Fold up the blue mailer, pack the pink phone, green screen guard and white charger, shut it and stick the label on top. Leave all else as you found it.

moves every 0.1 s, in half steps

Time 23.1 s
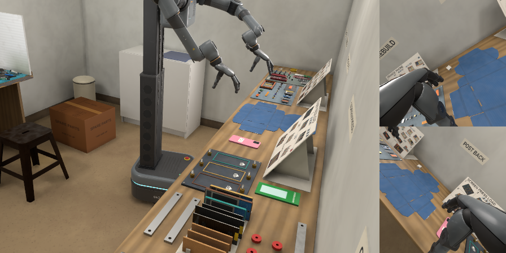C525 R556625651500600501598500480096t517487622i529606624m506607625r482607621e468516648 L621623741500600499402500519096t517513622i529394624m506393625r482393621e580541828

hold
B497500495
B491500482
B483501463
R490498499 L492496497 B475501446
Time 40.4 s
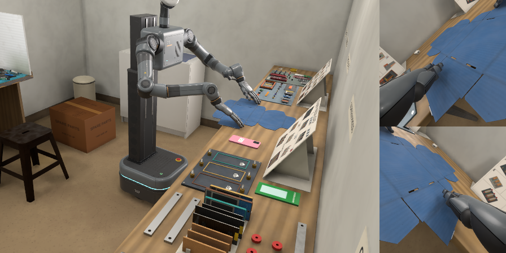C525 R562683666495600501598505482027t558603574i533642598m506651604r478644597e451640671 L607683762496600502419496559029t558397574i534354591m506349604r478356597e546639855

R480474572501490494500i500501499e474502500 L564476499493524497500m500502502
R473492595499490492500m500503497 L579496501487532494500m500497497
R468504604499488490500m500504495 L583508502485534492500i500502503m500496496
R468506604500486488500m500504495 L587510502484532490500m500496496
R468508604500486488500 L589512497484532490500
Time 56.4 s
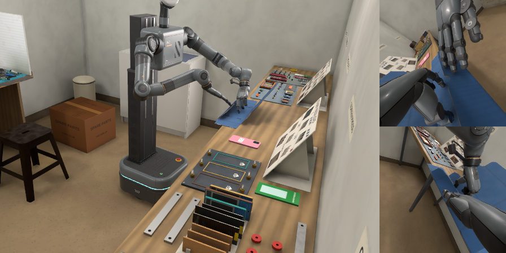C525 R549674711495600499598505521028t558603574i533643596m506653602r478648592e445647677 L594677712520598491532503595039t516490624i527414625m506456568r487459560e563630821

R506504497499504506500 Lm500500502
R493512495503492493500r500502496 Li500499500m500500503r500500503
R485516492506484483500r500502497 Lt501504500r500500502
R479516493507478479500r500500499 Lm500500502r500500502
R477520493508476475500r500499502 Lm500500502
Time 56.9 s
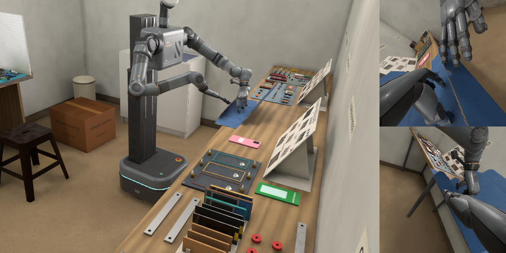C525 R547676710506600502595494530028t558603574i533643596m506653602r477651588e437647677 L594677712520598491532503595040t516491624i527414625m506456571r487459563e563630821

R475528495510476474500r500498503 Lr500500502
R471536498513476476500r500497504 Lt501504500
R468542501513474480500r501496506 Lm500500501
R462528487510480486500r501494508
R455498466505488495500r501493510e450442475 Li500498500
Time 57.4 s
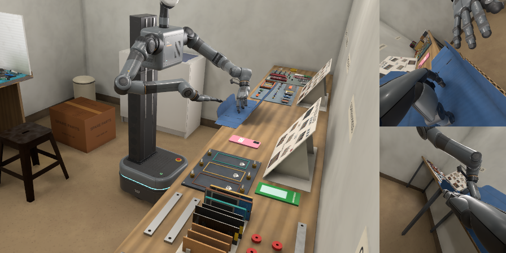C525 R537682708528595515582468548028t558603574i533643596m506653602r478649590e419639675 L594677712520598491532503595041t516492624i527414625m506456573r487459565e563630821

R459468453503500506500r501493510
R471452452504512516500r501495507
R486448456505520521500r500498502
R498446460504524526500
R509452462504528526500r500501498
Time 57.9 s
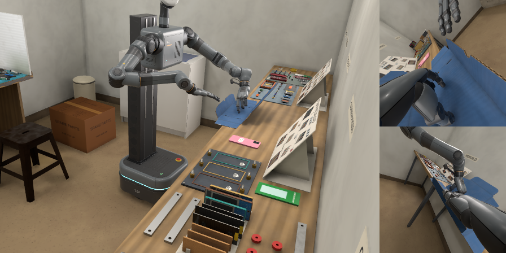C525 R531668697515598515592480534028t558603574i533643596m506653602r478643598e413627670 L594677712520598491532502595041t516492624i527413624m506456573r487459565e563630821

R519460461505530523500r500501499
R523472462508530517500
R527486462511532508500
R531496461512534502500
R535502463512536500500
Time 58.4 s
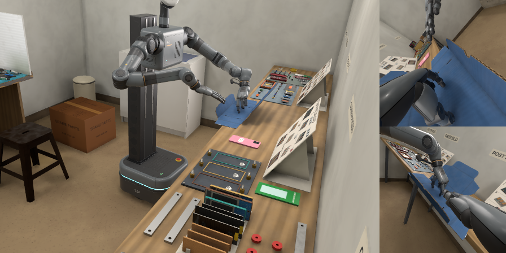C525 R537662687510597521599489503028t558603574i533643596m506653602r478644597e419628668 L594677712520598491532502595041t516492624i527413624m506456573r487459565e563630821

R537506462512536498500
R539508462512536498500
R539508462512536498500
R537508462512536498500
R535508463512536498500
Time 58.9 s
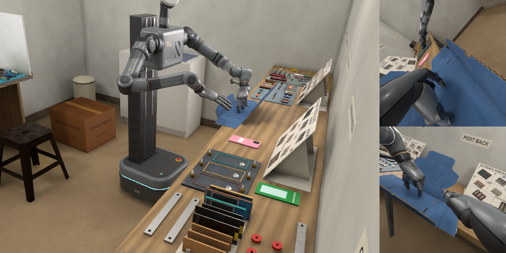C525 R547664677520594528594489468028t558603574i533643596m506653602r478644597e425637671 L594677712520598491532502595041t516492624i527413624m506456573r487459565e563630821

R537508462510536499500
R537508462510536501500
R537508462512536500500
R530506469510526499500
R516504486504512499500
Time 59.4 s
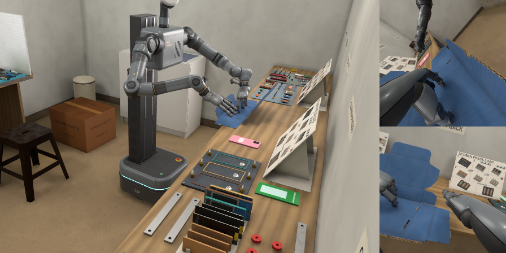C525 R555665669529591530581493442028t558603574i533643596m506653602r478644597e433644675 L594677712520598491532502595041t516492624i527413624m506456573r487459565e563630821

hold
hold
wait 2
R504504497
R505506495
hold
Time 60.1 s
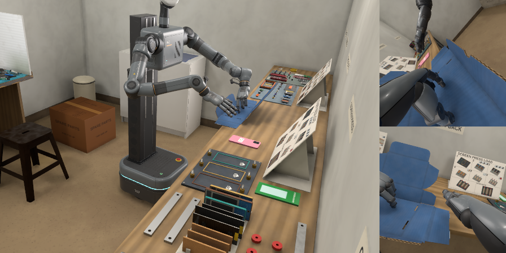C525 R555665669529591529581493442028t558603574i533643596m506653602r478644597e434644675 L594677712520598491532502595041t516492624i527413624m506456573r487459565e563630821

R506504497
hold
hold
R469516510489490506500
R434528521479480509500
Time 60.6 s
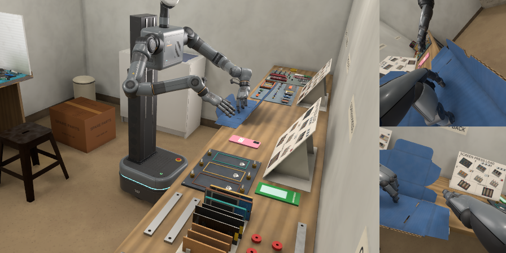C525 R551667670525593525584492446028t558603574i533643596m506653602r478644597e431643675 L594677712520598491532502595041t516492624i527413624m506456573r487459565e563630821

R423532525475476512500
R425532525476474514500
R427530525476474514500
R426528523476474514500
R430528520475474512500
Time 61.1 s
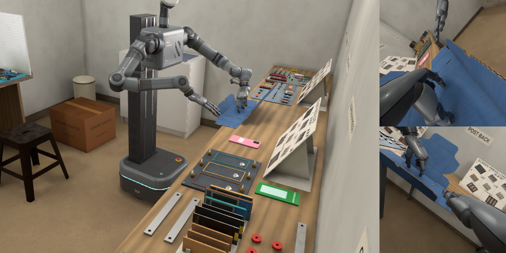C525 R531674676513599508594491467028t558603574i533643596m506653602r478644597e412635676 L594677712520598491532502595041t516492624i527413624m506456573r487459565e563630821

R440530519477476511500
R463534511487486508500
R484538504
R498540498
R504538497500500502500
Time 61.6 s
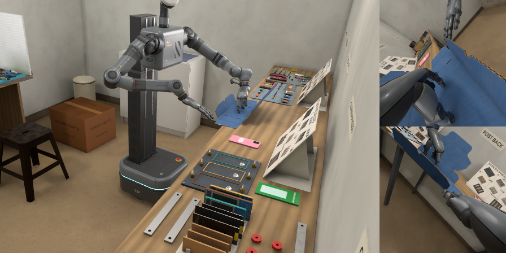C525 R521684678507600498598493479028t558603574i533643596m506653602r478644597e404632679 L594677712520598491532502595041t516492624i527413624m506456573r487459565e563630821

R506536497
R510532497
R517520492
R527508488
R528502486 L507528505
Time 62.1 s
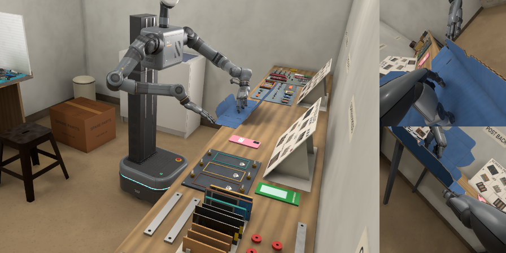C525 R524689677507600498598493479028t558603574i533643596m506653602r478644597e408636679 L594677712520598491532502595041t516492624i527413624m506456573r487459565e563630821

R525502488 L510528503506498501500
R521502489m500501498 L514528502
R521502489m500500499 L518528501
R519502491m500501498 L520528499
R515502494 L520528499504496499500
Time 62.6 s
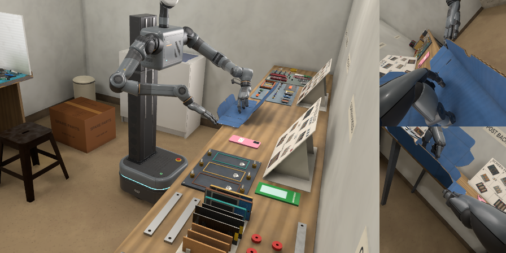C525 R529689675507600498598493479028t558603574i533643596m506652602r478644597e412637678 L596677711519598492531502595042t517493624i527414624m506456573r487459565e563629819

R508496497m500501499 L518528501
R500488500 L518528501
R502470500
R512456496504502499500
R533454491511512494500m500501499
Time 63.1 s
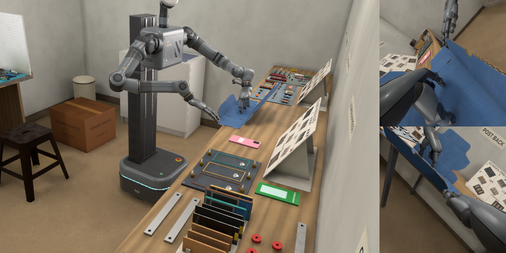C525 R530681674508600500597492477028t558603574i533643596m506653601r478644597e413635676 L597677710519598492530502595043t518494624i527413624m506456573r487459565e564629818

R550462485521520491500 L511528505
R560466483525524490500
R564468481525526490500
R564468483525526488500
R562470483525524488500e547520501
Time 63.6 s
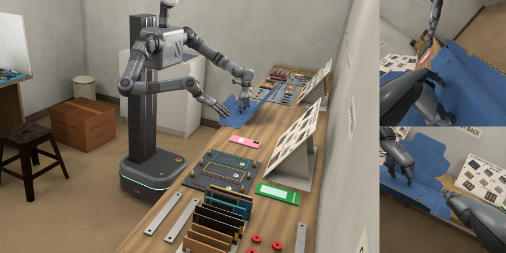C525 R545670671520596520588491454028t558603574i533643596m506653601r478644597e424641676 L597677710519598492530502595043t518494624i527413624m506456573r487459565e564629818

R562470481525524488500e549518501
R558472484523524491500e547518503
R539484490515516494500
hold
hold
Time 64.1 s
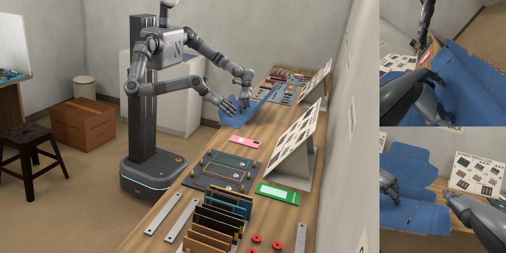C525 R555665669529591529581493441028t558603574i533643596m506653601r478644597e434645676 L597677710519598492530502595043t518494624i527412624m506456573r487459565e564629818

hold
R506504497
hold
R508506497
R507506495
hold
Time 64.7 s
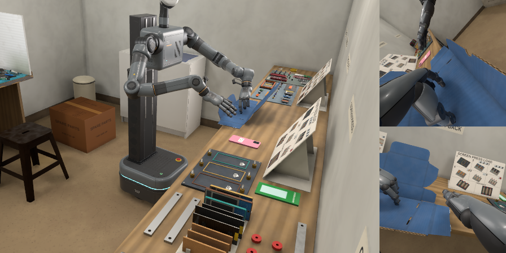C525 R555665669529591529581493441028t558603574i533643596m506653601r478644597e434645676 L597677710519598492530502595043t518494624i527413624m506456573r487459565e564629818

R506504497
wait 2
Rt504498501i500498502m500499501
Rt519481511i499490510m500483513r501492508
Rt521453529i497479519m500431522r505454523
Rt501424544i497471522m500399492r508411506
Rt458409541i497472518m500413463r508409468
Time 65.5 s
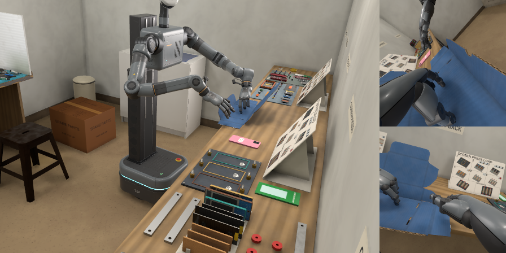C525 R555665669529591529581493441026t579564600i531625614m506588623r483599619e434645676 L597677710519598492530502595043t518494624i527413624m506456573r487459565e564629818

Rt441426523i498481510m500456456r504441451
Rt455455505
Rt481478496m500497493
Rt490491497m500499495r500499494
Rr500500496
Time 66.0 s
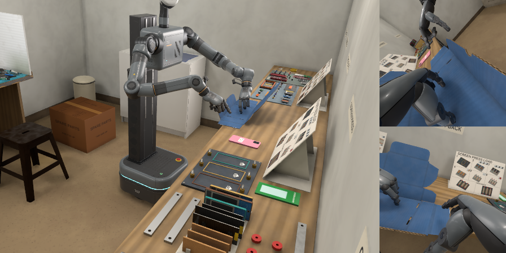C525 R555665669529591529581493441069t524489622i529606624m506544579r487540571e434645676 L597677710519598492530502595043t518494624i527413624m506456573r487459565e564629818

hold
hold
R520538487516498498500t499501501i500498501
R536566483528498496500i500499500
R536556501522512497500
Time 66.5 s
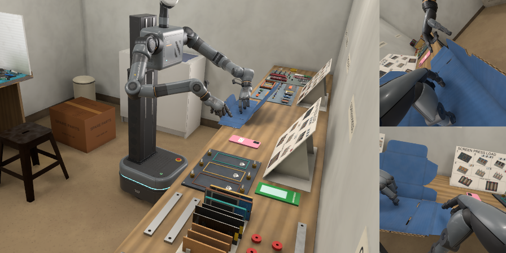C525 R557670668530588536581496442071t517487622i529605624m506544575r487540567e436646677 L597677711519598492530502595043t518494624i527412624m506456573r487459565e564629818

R534526523508524499500i500501500
R543508520502524502500
R559500500501520504500
R559500490501520506500
R551500491501524508500
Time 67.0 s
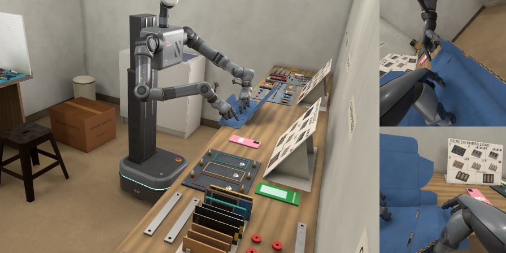C525 R570674670536586536568502427070t516488622i529604624m506544575r487540567e448652683 L597677710519598492530502595043t518494624i527413624m506456573r487459565e564629818

R540500498501528510500
R529498506499532510500
R520498511498534512500t501501500
R512500516498536512500
R506500517497536510500
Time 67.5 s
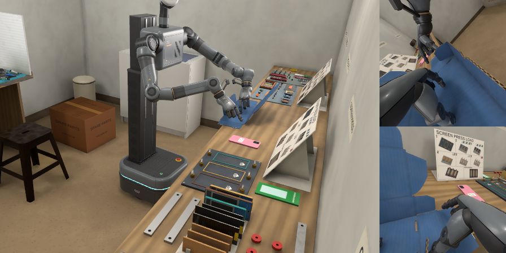C525 R576672672537590524543507410070t516488622i529605624m506544575r487540567e461653689 L597677710519598492530502595043t518494624i527413624m506456573r487459565e564629818

R506502515497530510500t502501501
R514504496499506504500
R521508475501478496500t503500500
R521512463503466493500e483484466
R521510463503464492500
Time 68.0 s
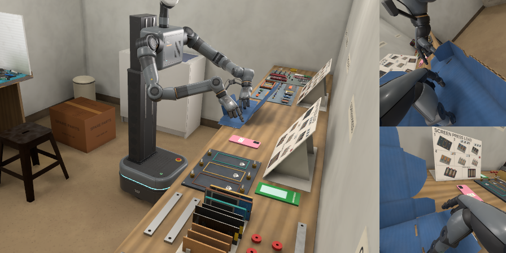C525 R579673670536590525545507411069t518489622i529604624m506544575r487540567e463652688 L597677710519598492530502595043t518494624i527412624m506456573r487459565e564629818

R522508467503462492500
R522510469503462492500t499500500
R522508467503462492500
R520508469503462492500
R520506473503464492500t499499500
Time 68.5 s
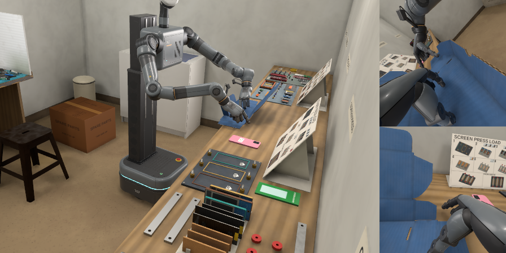C525 R583674663531587539574503433069t518489622i529605624m506544575r487540567e463646679 L597677710519598492530502595043t518494624i527412624m506456573r487459565e564629818

R519508479503464493500
R517506492501464496500
R516504502500462498500
R515504508498462500500
R510504511498464502500
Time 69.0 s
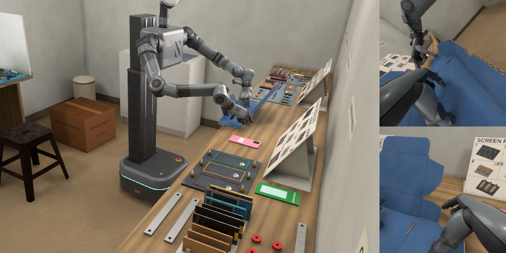C525 R586674662519585548593500462069t517488622i529605624m506544575r487540567e469638674 L597677710519598492530502595043t518494624i527412624m506456573r487459565e564629818

R493506519500472502500
R471506526500480500500
R452506529500488498500
R448504530500494498500
R466506519
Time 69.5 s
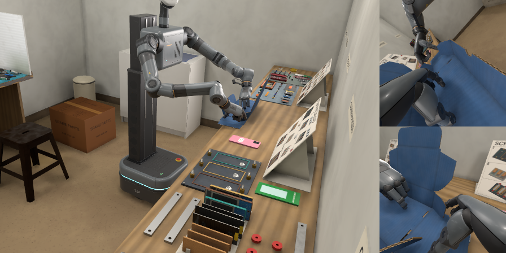C525 R576674669512586550598499478070t517488622i529606624m506544575r487540567e461640673 L597677710519598492530502595043t518494624i527412624m506456573r487459565e564629818

R493504505
hold
hold
hold
hold
hold
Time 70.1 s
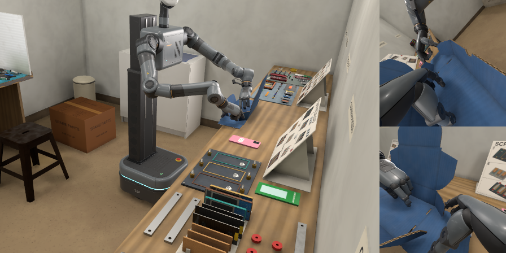C525 R575674670512586550598499478070t517488622i529605624m506544575r487540567e459640673 L597677710519598492530502595043t518494624i527412624m506456573r487459565e564629818

R507508507500514502500i500499500
R508508517502528502500
R509508523502534502500
R510506525502534502500
R514506530502522500500
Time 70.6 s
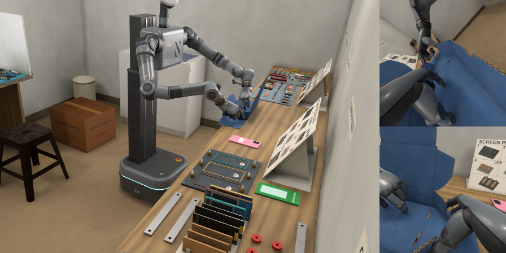C525 R576674675523585547589501455069t517488622i529604624m506544575r487540567e455645677 L597677710519598492530502595043t518494624i527412624m506456573r487459565e564629818

R520504538502508500500
R522504541
R524504543i500498500
R524506541i500497501
R522508541t502499500i500496501
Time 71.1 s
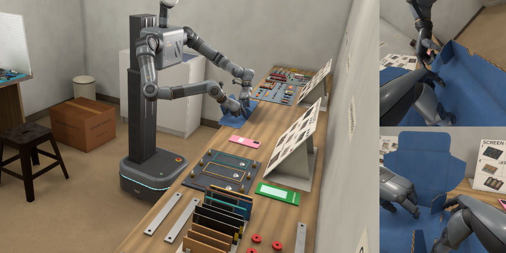C525 R580674685524585547588501453070t514487622i529603624m506544575r487540567e458649681 L597677710519598492530502595044t518495624i527413624m506456573r487459565e564629818

R522510541i500494502
R521510537t504500500i500495501
R518510528t502499500i499495501e509502507
R512508516t501500500i499496501
R504506497i500497501
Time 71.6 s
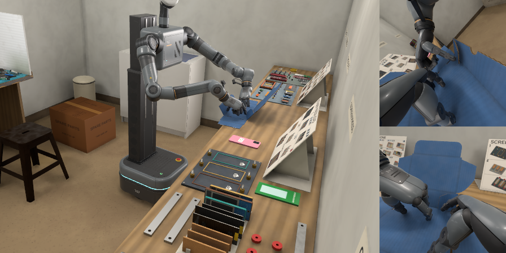C525 R584675693524585547589501453065t518488622i528596626m506544575r487540567e461650684 L597677710519598492530502595043t518494624i527412624m506456573r487459565e564629818

R497504482t500502500i499496501
R490502461i500496501
R484500448t499503501i499496501
R481500440500502500500
R481500440t499503501i500501500
